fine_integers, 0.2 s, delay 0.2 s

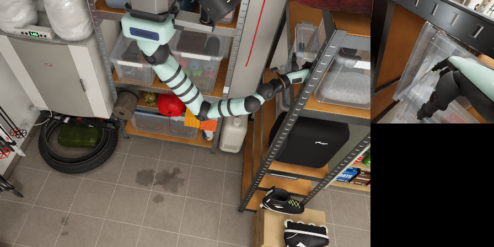R 618 205 1529, 16 96 23, 94 -22 24, 71, tips 15 -12 123, 26 105 125, 5 43 74, -11 40 66, -27 38 59. Base. Camera 368 -860 2341, -15 56 -81, 96 29 3
61775,20507,152859,-10462,-11370,-16475,7082,1471,-1172,12287,2587,10501,12459,500,4319,7415,-1131,4019,6637,-2705,3763,5915,0,0,0

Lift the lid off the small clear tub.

61789,21337,152888,-9825,-11596,-15692,7083,1480,-1184,12284,2604,10461,12409,500,4349,7350,-1139,4018,6558,-2709,3761,5923,-19,-1,-1
